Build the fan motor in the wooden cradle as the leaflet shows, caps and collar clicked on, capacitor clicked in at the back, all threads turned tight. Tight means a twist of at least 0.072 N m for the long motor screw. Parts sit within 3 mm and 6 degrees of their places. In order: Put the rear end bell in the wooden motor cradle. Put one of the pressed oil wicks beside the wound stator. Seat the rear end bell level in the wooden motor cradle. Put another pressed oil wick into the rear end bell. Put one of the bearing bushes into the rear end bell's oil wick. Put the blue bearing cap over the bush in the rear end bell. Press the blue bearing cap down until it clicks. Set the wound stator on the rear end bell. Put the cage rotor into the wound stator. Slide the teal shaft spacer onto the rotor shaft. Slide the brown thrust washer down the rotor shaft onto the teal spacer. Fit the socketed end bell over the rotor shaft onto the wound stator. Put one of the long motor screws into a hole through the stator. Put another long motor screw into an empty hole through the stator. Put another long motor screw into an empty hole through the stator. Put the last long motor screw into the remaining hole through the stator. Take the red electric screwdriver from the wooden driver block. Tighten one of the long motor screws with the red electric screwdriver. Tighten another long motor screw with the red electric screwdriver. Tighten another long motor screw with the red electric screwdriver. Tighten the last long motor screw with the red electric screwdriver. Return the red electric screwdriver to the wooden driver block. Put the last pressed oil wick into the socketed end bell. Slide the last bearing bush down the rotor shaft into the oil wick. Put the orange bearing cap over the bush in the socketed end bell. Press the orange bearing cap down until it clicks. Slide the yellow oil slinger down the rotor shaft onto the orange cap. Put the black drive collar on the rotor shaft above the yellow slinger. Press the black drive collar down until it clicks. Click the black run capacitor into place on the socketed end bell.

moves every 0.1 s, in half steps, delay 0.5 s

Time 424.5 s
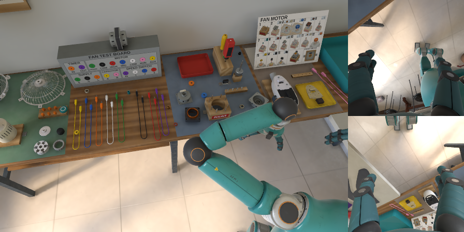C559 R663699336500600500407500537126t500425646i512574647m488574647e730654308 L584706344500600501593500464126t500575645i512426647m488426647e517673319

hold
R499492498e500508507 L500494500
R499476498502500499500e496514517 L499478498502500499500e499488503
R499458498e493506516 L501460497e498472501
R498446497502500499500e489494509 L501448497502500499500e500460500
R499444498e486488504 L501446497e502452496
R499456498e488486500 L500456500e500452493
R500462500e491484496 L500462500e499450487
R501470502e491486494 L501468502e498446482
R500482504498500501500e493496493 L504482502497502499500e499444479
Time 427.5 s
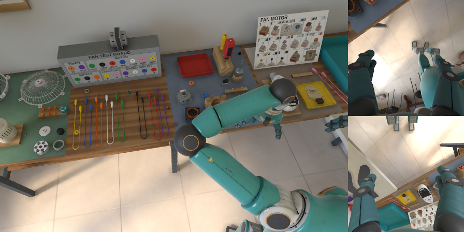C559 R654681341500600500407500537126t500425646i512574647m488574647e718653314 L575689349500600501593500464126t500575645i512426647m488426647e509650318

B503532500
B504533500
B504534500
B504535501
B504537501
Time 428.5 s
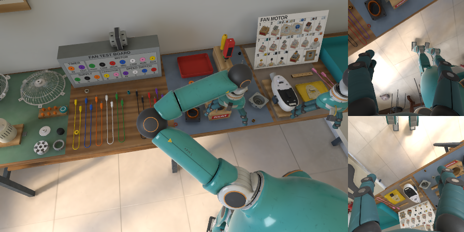C559 R626681356500600500407500537126t500425646i512574647m488574647e690653328 L546689363500600501593500464126t500575645i512426647m488426647e481650332

B504541501
B505541501
B505540501
B504540500
B504540500
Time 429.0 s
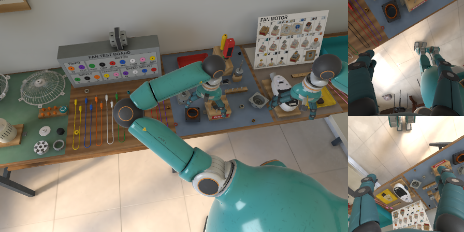C559 R607681365500600500407500536126t500425646i512574647m488574647e671653338 L527689373500600501593500464126t500575645i512426647m488426647e463650341

B504540501
B504539501
B504538501
B504537501
B504536501
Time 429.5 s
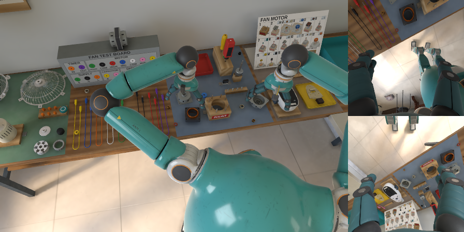C559 R587681375500600500407500536126t500425646i512574647m488574647e651653348 L507689382500600501593500464126t500575645i512426647m488426647e443650351

B504535500
B504534500
B504533500
B503531501
B503529501
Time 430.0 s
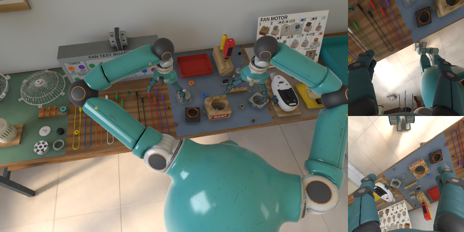C559 R568681384500600500407500536126t500425646i512574647m488574647e632653358 L488689391500600501594500465126t500575645i512426647m488426647e424650360

B503527501
B503525500
B502524500
B502522500
B502519500
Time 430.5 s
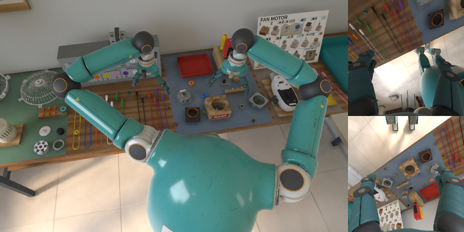C559 R551681393500600500407500536126t500425646i512574647m488574647e616653366 L472689400501600501594500465126t500575645i512426647m488426647e407650368

B502517500
B502515501
B501512501
B501510500
B501507500
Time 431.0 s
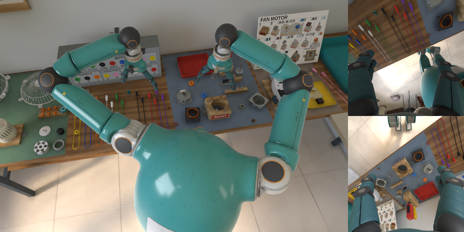C559 R539681398500600500407500536126t500425646i512574647m488574647e604653372 L460689405501600501594500465126t500575645i512426647m488426647e395650373

B501505500
hold
hold
hold
R514510503e515496493 Lt500498500i500501500m500501500
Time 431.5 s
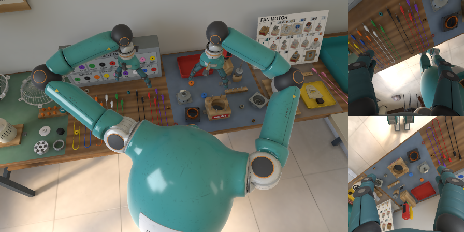C559 R533681401500600500406500535126t500425646i512574647m488574647e597653376 L454689408501600501594500465126t500575645i512426647m488426647e388650377

R528522511t500501500i500499500m500499500e532490483 Lt500493503i500506502m500506502
R549540519500506500500t500506502i500496501m500496501e550486471 Lt500497500i500503500m500503500
R567552524500512500500t500503500i500497500m500497500e560486463 Lt500496500i500504500m500504500
R578564527500514500500t500507502i500495502m500495502e562508467 Li500503499m500503499
R579562529500514500500t500516504i500487504m500487504e558526471 Lt500498499i500503499m500503499
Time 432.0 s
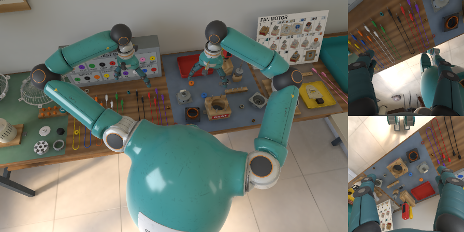C559 R533681402500600500406500535126t500425646i512574647m488574647e596653376 L453689408501600501594500465126t500575645i512426647m488426647e387650377

R579564529500514500500t500501500i500499500m500499500 Lt500497499i500504499m500504499
R580564530500514500500t500509501i500493501m500493501 Li500504500m500504500
R580564530500514500500t500493496i500505497m500505497 Lt500497500i500505500m500505500
R580564530500514500500t500498497i500502497m500502497 Lt500493500i500505500m500505500
R579564529500514500500i500502498m500502498 Lt500496500i500505500m500505500
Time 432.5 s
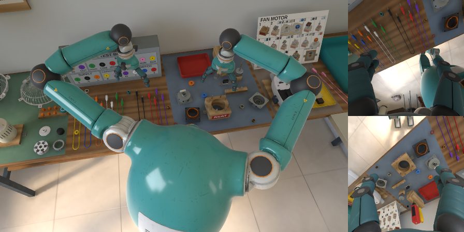C559 R549694407500600500410500543121t500431647i512569648m488569648e608651369 L453689408501600501594500465119t500569646i512432647m488432647e387650377

R579564529500514500500t500506500i500497500m500497500 Lt500494500i500505500m500505500
R577564530502514499500t500502500i500498500m500498500 Lt500499500i500505500m500505500
R577564530502514499500t500508501i500495501m500495501 Lt500494500i500505500m500505500
R580564530502514499500t500517502i500487502m500487502e518526484 Lt500493500i500505500m500505500
R580564530500514500500t500501499i500497499m500497499e513524487 Li500505500m500505500
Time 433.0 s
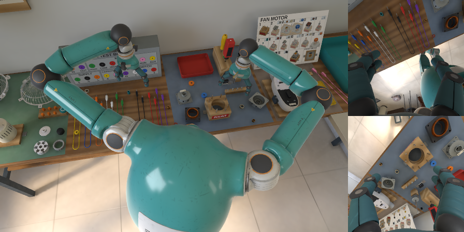C559 R570712415500600499416500554114t500435646i512566647m488566647e621662363 L453689408501600501594500465106t500563646i512439647m488439647e387650377

R580564530500514500500t500497499i500501499m500501499 Lt500496500i500506500m500506500
R579564529502514499500t500503500i500496500m500496500 Lt500496500i500506500m500506500
R576562528502514499500t500498499i500500499m500500499 Li500505500m500505500
R573558527500512500500t500504500i500495500m500495500 Lt500493500i500507500m500507500
R556544522t500496499i500501499m500501499 Lt500500499i500503500m500503500
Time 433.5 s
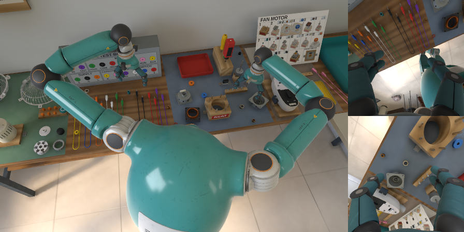C559 R592729423500600500424500565093t500447647i512557648m488557648e627671358 L453689409501600501594500465092t500555646i512446646m488446646e387650377

R535532514502502499500 Lt500498500i500503500m500503500
R516514507 Lt500498500
R506504501 Lt500496500
Lt500498500i500503500m500503500
Lt500485499i500513499m500513499
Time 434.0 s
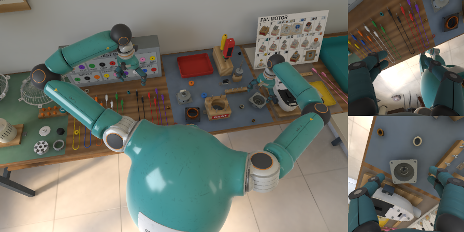C559 R612746430500600499432500573093t500445646i512555647m488555647e627679357 L453689408501600501594500465077t500548646i512455646m488455646e387650377

R498502501 Lt500499500i500501500m500501500
R498516501 Lt500501500i500497500m500497500
R498530501t500502500i500499500m500499500
R498536501t500506500i500497500m500497500 Lt500502500
R499530503t500504500
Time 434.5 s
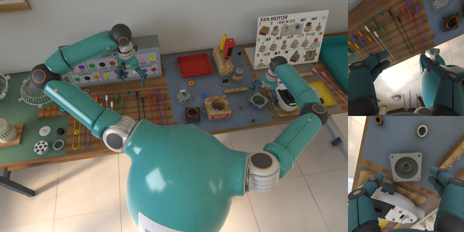C559 R616748431500600500432500574097t500442646i512557647m488557647e627681358 L453689408501600501594500465071t500546645i512457646m488457646e387650377

R500524500
R500520500t500505501i500495501m500495501
R500514500t500502500i500496500m500496500
R500510500t500499500i500500499m500500499
Rt500501500i500497500m500497500
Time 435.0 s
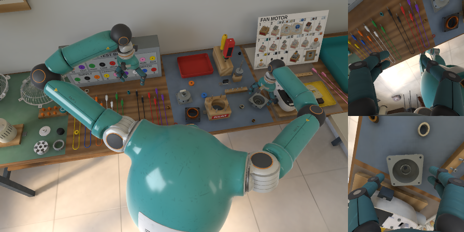C559 R615754431500600500432500574093t500445646i512555647m488555647e626684359 L453689409500600501594500465070t500544645i512457646m488457646e387650377

Rt500500499i500499500m500499500
Rt500503500i500496501m500496501
Ri500497500m500497500
Rt500504500i500495500m500495500
hold
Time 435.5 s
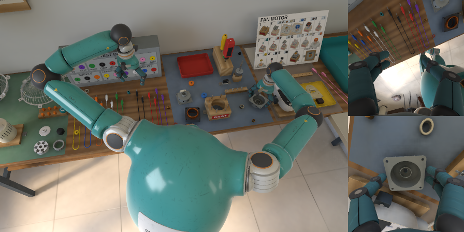C559 R615759431500600500432500574087t500448646i512551646m488551646e625687359 L453689409501600501594500465070t500544645i512457646m488457646e387650377

Rt500499500i500500499m500500499
Rt500504500i500496500m500496500
Rt500510500i500493500m500492500
Rt500514499i500490500m500490500
hold
Rt500515499i500488500m500488500
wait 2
R497484499 Lt500497500i500502500m500502500
R494466499501502502500 Lt500490499i500508500m500508500
R475440494501510502500e508462497 Lt500497500i500502500m500502500
R450426488500520500500 Lt500487498i500511499m500511499
R429426485500524500500 Lt500499500i500503500m500503500
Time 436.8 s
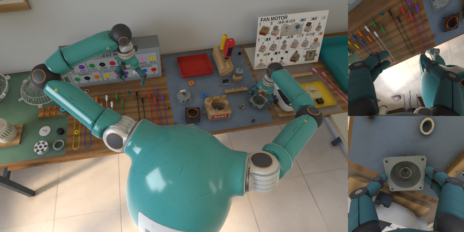C559 R616759431500600500432500574077t500452646i512546647m488546647e625687359 L453689409501600501594500465070t500544645i512457646m488457646e387650377

R415440480498526501500 Lt500492499i500507500m500507500
R406448478498526501500 Lt500501501i500502501m500502501
R402454478498526501500 Lt500493500i500505500m500505500
R402456478498526501500 Lt500500501i500502500m500502500
R402454478500526500500e474474526 Lt500492499i500506499m500506499
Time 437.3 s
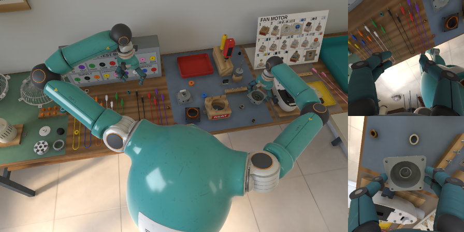C559 R608745430500600501440499580077t500452646i512546647m488546647e627680358 L453688408501600501594500465053t500534645i512464646m488464646e387650377

R402456478500526500500e470472528 Lt500499500i500503500m500503500
R402464478498526501500e464478529 Lt500493499i500505500m500505500
R406488478498526501500 Lt500483495i500513497m500513497
R416512482500524500500 Lt500497501i500504501m500504501
R443534488498518501500 Lt500500501i500501500m500501500
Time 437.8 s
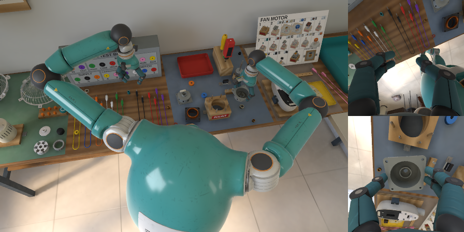C559 R583732425500600500461500592077t500452646i512546647m488546647e624674361 L453689409500600501594500465044t500530645i512469646m488469646e387650377

R475534494 Lt500507503i500498502m500498502
R496522498501502502500
R500508500
R500500500
hold
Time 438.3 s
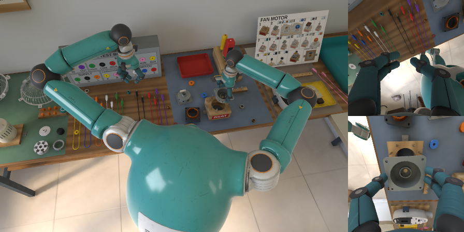C559 R558729420501600500482500598077t500452646i512546647m488546647e614671369 L453689408500600501594500465023t500519643i512478646m488478646e387650377

R500500500
R501508502
R500520500
R498532501
R498538501
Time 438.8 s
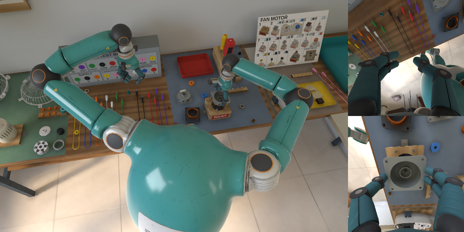C559 R557733419500600501484499599077t500452646i512546647m488546647e613674370 L453689408501600501594500465030t500524645i512477647m488477647e387650377

R500538500
R500534500
R500530500
R500528500
R500522500
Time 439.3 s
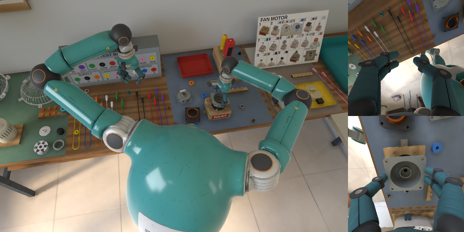C559 R557738419500600501484499599077t500452646i512546647m488546647e613676370 L453689408501600501594500465030t500524645i512477647m488477647e387650377

R497522499t500511500i500492500m500492500
Rt500503500i500499500m500498500
Rt500497500i500505500m500504500
Rt500495500i500507500m500506500
Rt500495500i500507500m500506500
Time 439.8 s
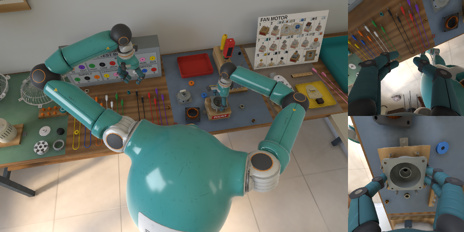C559 R557746419500600501484499599076t500452645i512544647m488545647e613681370 L453688408501600501594500465030t500524645i512477647m488477647e387650377

Rt500495500i500506500m500506500
Rt500496500i500506500m500506500
hold
hold
hold
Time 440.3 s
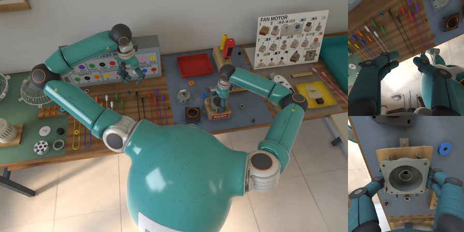C559 R557748419500600501484499599079t500450645i512546647m488546647e613682370 L453689408501600501594500465030t500524645i512477647m488477647e387650377

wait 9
L502502499
hold
hold
L501500502
hold
Le499502506
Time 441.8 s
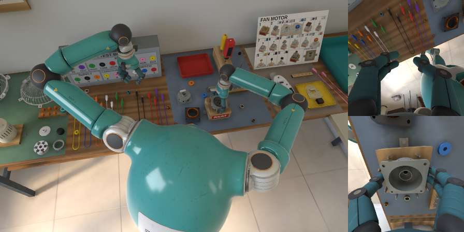C559 R557748419500600501484499599090t500446645i512553647m488553647e613682370 L453689408501600501594500465030t500524645i512477647m488477647e387650377

Re501494502 L500500500500502500500
Le497504507
Le498504508
Le500496500
Le498534532
Le501562551
Le510592576
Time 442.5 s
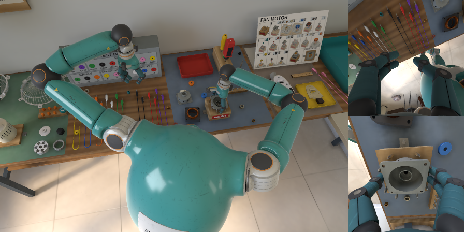C559 R557748419500600501484499599090t500446645i512553647m488553647e613682371 L454689409500600501594500465030t500524645i512477647m488477647e387650378

Le523594587
R501498502 Le525570571
hold
hold
hold
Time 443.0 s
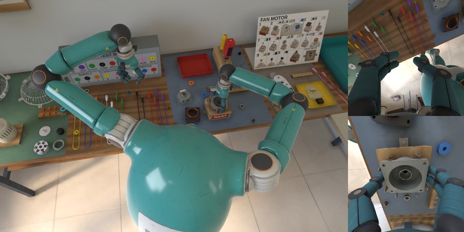C559 R557748419500600501484499599090t500446645i512553647m488553647e613681371 L452689408501600501594499466030t500524645i512477647m488477647e386653379

hold
R501488502 L486510508500498500500e489500483
R500470500t500501500i500499500m500499500 L472520515500492500500e480512472
R504450495 L459530518500470500500e477530474
R511438491t500503500i500497500m500497500 L453536522500446500500e476540473
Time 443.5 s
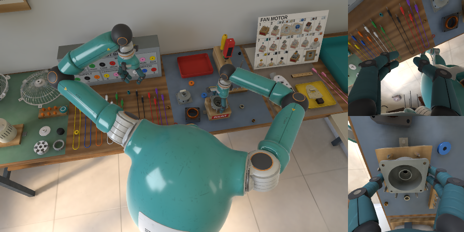C559 R557748420500600501484499599090t500446645i512553647m488553647e613681371 L453689409501600501594500465030t500524645i512477647m488477647e390666391

R524452478t500505500i500499500m500499500 L449540524498432501500e476536468
R536466466t500509500i500497500m500497500 L449538524499430503500e475524464
R545478458t500503500i500496500m500496500e523490481 L449538524499428503500e476512458
R547484454t500501500e545488458 L451538523499428503500e477502455
R547486454t500499500i500496500m500496500e527490471 L451538523498432501500e480494456
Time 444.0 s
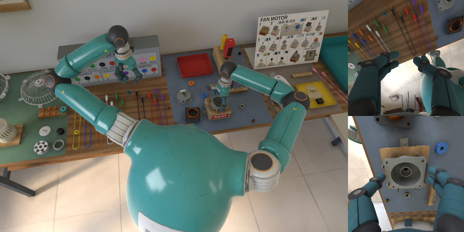C559 R557742419500600501484499599089t500447645i512552647m488552647e613678370 L448692411501600501597499474030t500524645i512477647m488477647e386669386

R547486454t500501500i500496500m500496500e543484452 L449540524498430501500e481490458
R547488454t500502500i500496500m500496500 L449540524499430503500e484492463
R546484457t500503500i500496500m500496500 L449536524501430502500e488498470
R545488455t500503500i500495500m500495500 L448540523500432500500
R544490454497500499500t500507500 L449542524498432501500
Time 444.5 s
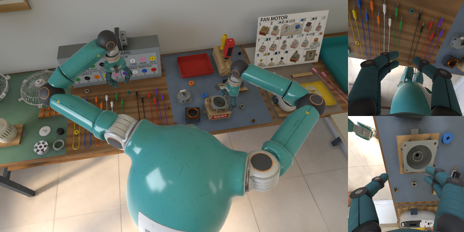C559 R566733410500600501484499599078t500453645i512548647m488548647e623673362 L435703418500600500593500537030t500524645i512477647m488477647e380675376

R545484455t500504500i500495500m500495500 L452538525500430500500
R545486455t500505500i500495500m500495500 L451538523500430500500
R544486454t500505500i500495500m500495500 L449540524498430501500
R544486454i500495500m500495500 L449538524498430501500
R544486454t500505500i500495500m500495500 L451538523500430500500
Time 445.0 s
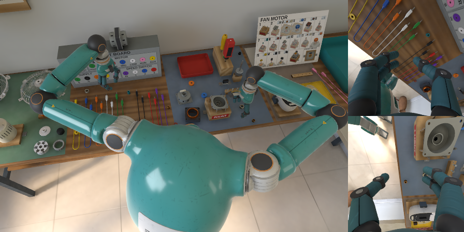C559 R579729398499600501484499599071t500455645i512543647m488543647e634669348 L421714424501600499551501586030t500524645i512477647m488477647e376675367

R544486454t500505500i500495500m500495500 L449538524500430500500
R542486453t500505500i500495500m500495500 L451538523500432500500
R543486452t500505500i500494500m500494500 L450540526500430500500
R542486453t500505500i500494500m500494500 L450540526500430500500
R542486453t500505500i500494500m500494500 L452538525500432500500e501498506
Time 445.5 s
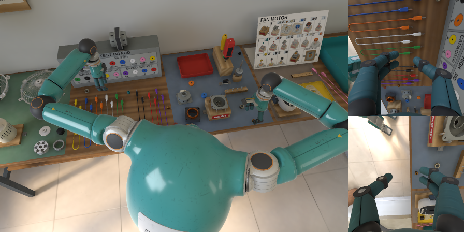C559 R590725385500600500484500599056t500462646i512536647m488536647e642665331 L407724431502600499489502599030t500524645i512477647m488477647e375679365

R543486452t500505500i500495500m500495500 L451538523500430500500
R543486452t500505500i500494500m500494500 L449538524500430500500
R542488453t500505500 L449540524500430500500
R539488457t500505500i500496500m500496500 L450540526501430502500
R530490465t500503499i500497499m500497499 L452540525501432502500
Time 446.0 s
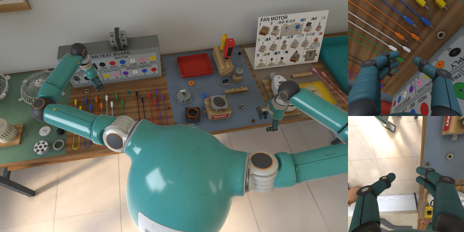C559 R601722374500600500484500599044t500469646i512529647m488529647e645660312 L395734437503600500436502577030t500524645i512477647m488477647e375681364

R520494478t500507498i500494498m500494498 L454538524500438500500
R510496489t500501500i500499500m500499500 L457534522500458500500
Rt500500501 L467526518500482500500
L483516511
L495506503
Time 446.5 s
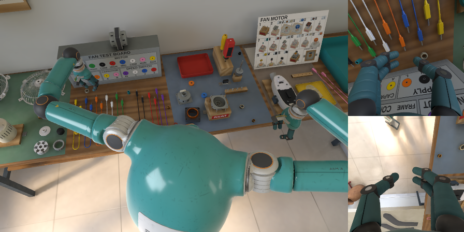C559 R613718360500600500484500599027t500477646i512521647m488521647e643654292 L380745444503600502401502515030t500524645i512477647m488477647e376682368

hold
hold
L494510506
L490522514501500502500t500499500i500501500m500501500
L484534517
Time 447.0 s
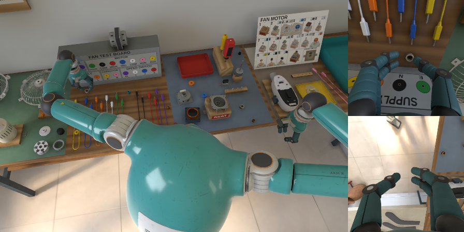C559 R615717357500600500484500599022t500479645i512519647m488519647e642652287 L370753449502600503401503483030t500524645i512477647m488477647e379686373

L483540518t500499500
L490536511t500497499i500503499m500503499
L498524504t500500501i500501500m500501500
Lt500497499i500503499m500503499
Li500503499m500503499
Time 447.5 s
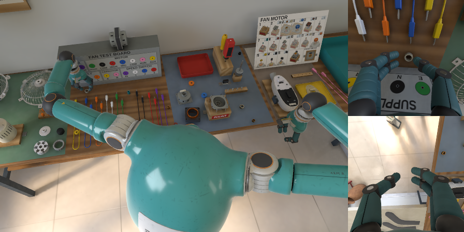C559 R616717357500600500484500599023t500479646i512519647m488519647e642652287 L369755450502600503401502484030t500524645i512477647m488477647e379688375

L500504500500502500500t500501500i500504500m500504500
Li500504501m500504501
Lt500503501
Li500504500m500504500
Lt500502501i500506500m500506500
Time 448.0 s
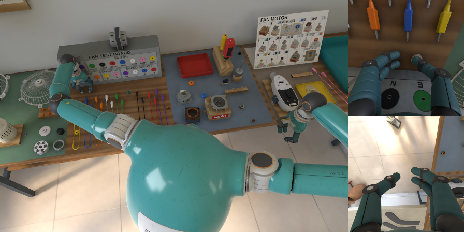C559 R616717357500600500484500599023t500479646i512519647m488519647e642652287 L366762453501600504401502484025t500521645i512479646m488479646e382693378

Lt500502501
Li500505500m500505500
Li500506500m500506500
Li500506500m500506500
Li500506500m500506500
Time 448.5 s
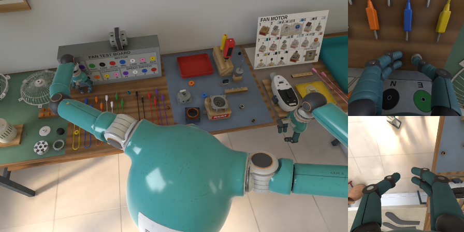C559 R616717356500600500484500599023t500479646i512519647m488519647e642652287 L366762453501600504401501485020t500522645i512484647m488484647e382693378

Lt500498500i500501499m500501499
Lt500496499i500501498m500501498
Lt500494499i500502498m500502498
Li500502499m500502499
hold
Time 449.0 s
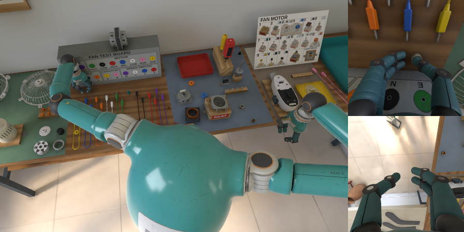C559 R616717357500600500484500599023t500479646i512519647m488519647e642652287 L366762453501600504401501485013t500523645i512492647m488492647e382693378

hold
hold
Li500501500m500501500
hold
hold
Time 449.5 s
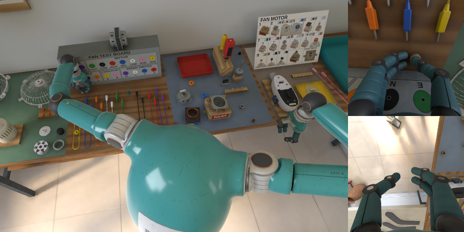C559 R615717357500600500484500599023t500479646i512519647m488519647e642652287 L366762453501600504401501485005t500518644i512496645m488496645e382693378

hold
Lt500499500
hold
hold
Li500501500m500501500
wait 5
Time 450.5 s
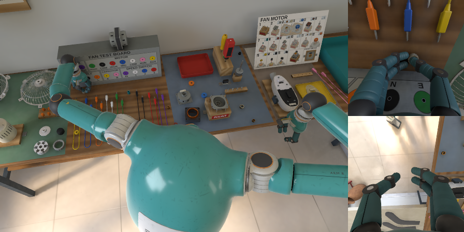C559 R616717357500600500484500599023t500479646i512519647m488519647e642652287 L366762453501600504401502485000t500515644i512498645m488498645e382693378

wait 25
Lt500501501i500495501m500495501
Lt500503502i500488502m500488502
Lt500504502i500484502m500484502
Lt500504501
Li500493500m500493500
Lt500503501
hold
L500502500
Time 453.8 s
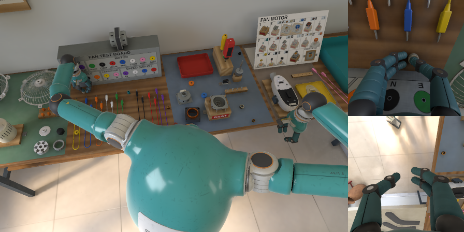C559 R616717357500600500484500599023t500479646i512519647m488519647e642652287 L366762453501600504401502485008t500517645i512492646m488492646e382693378

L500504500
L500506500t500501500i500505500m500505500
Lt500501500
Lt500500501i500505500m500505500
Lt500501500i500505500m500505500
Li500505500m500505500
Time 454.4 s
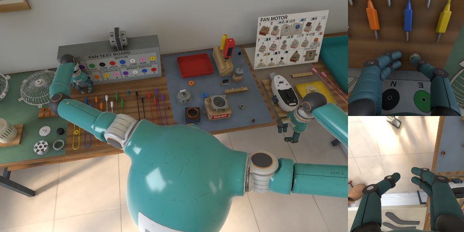C559 R616717357500600500484500599023t500479646i512519647m488519647e642652287 L366762453501600504401502485020t500519646i512482647m488482647e382693378

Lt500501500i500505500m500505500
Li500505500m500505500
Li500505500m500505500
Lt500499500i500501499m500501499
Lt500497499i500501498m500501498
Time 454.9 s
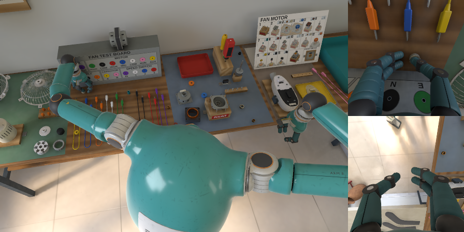C559 R616717357500600500484500599023t500479646i512519647m488519647e642652287 L366762453501600504401501485014t500518645i512487647m488487647e382693378

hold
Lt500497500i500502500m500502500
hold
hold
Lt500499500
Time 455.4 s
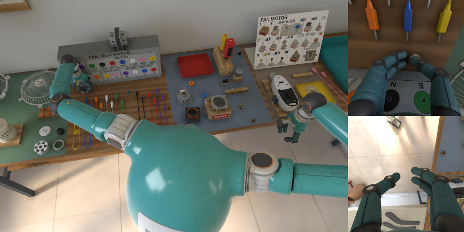C559 R616717357500600500484500599023t500479646i512519647m488519647e642652287 L366762453501600504401501485007t500518645i512494647m488494647e382693378

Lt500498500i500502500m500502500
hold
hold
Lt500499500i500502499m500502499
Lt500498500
